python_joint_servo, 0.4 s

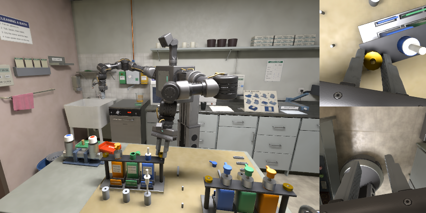R joints 114 44 -126 74 -77 22 132, 578 -469 253, 0 1 -100, -25 -97 -1, 38. L joints 85 88 -89 116 -79 -15 -29, 386 578 171, 22 15 -97, 56 -83 0, 26. Torso joints 834. Base. Camera 623 1160 553, -36 -90 -25, -93 37 0
right.servo_j([1.990, 0.770, -2.191, 1.291, -1.343, 0.379, 2.298])
right.gripper.move(0.038)
left.servo_j([1.479, 1.534, -1.553, 2.028, -1.379, -0.268, -0.506])
left.gripper.move(0.026)
torso.move(0.834)
base.move(0.000, 0.000, 0.000)

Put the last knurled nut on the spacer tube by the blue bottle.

right.servo_j([1.990, 0.769, -2.191, 1.290, -1.343, 0.379, 2.298])
left.servo_j([1.465, 1.534, -1.561, 2.023, -1.357, -0.276, -0.513])
left.gripper.move(0.000)
